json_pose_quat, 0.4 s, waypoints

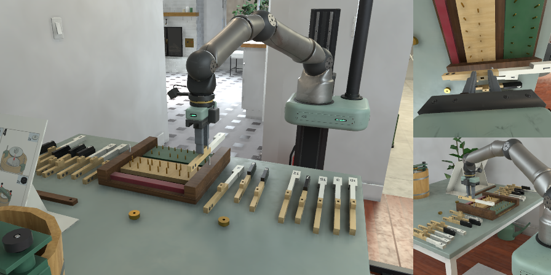R 694 -238 119, 0 1 -100, -100 -1 0, 25. Base. Camera 1493 94 464, -87 -35 -34, -37 93 0
{"arm": {"position": [0.694, -0.238, 0.119], "rotation": [0.002, -0.709, 0.705, 0.002], "gripper": 0.025}, "base": [0.000, 0.000, 0.000]}

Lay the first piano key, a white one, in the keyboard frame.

{"arm": {"position": [0.692, -0.258, 0.100], "rotation": [0.000, -0.709, 0.705, -0.002], "gripper": 0.013}}
